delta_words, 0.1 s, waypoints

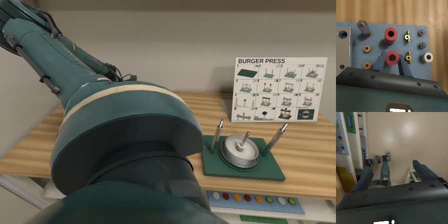R 350 220 -269, 0 100 0, 30 0 -95, 110. L -139 416 510, 53 83 -18, -31 0 -95, 34. Base. Head 72 39. Camera 483, 0 64 77, 100 0 0

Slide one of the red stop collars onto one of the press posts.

R right 0 L up 21 tipaway 0 close 34 E498500
